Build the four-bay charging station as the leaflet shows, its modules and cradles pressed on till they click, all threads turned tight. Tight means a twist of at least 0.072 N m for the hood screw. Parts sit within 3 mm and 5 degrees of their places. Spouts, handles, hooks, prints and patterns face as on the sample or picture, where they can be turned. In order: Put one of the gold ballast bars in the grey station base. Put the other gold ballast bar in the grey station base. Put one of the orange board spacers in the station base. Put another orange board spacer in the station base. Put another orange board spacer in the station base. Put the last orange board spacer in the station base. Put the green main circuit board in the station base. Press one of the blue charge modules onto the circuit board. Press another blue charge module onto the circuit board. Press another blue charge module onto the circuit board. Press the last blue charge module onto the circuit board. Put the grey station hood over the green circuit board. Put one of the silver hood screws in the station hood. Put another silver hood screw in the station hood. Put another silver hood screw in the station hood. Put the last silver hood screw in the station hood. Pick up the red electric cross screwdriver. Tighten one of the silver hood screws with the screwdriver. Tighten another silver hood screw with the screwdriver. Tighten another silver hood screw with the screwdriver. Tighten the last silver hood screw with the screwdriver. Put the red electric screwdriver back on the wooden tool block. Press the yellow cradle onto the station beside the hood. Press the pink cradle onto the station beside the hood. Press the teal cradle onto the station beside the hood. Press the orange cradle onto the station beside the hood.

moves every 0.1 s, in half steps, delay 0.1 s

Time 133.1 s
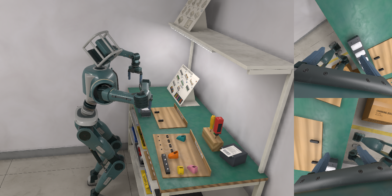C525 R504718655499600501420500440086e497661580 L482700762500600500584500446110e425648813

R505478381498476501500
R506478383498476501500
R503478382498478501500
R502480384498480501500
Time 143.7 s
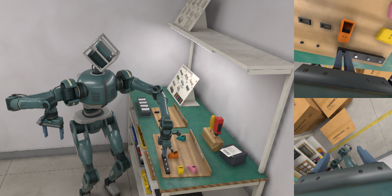C525 R377707544500600501401500517086e312671576 L538743560500600500511500401008e526668632

L500452500
L500444500
L500456500
L500476500
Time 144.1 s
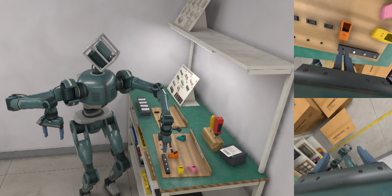C525 R377707544500600501401500517086e312671576 L537736560500600500511500401008e526664633

hold
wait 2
B500500501
B500501507
B499502516
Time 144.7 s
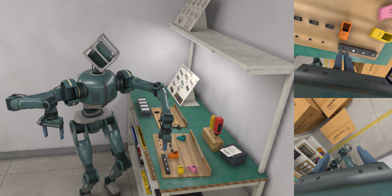C525 R377707544500600501401500517086e312671575 L538733560500600500511500401008e526663633

L502500500 B498503526
B497503535
B497504543
B497505550
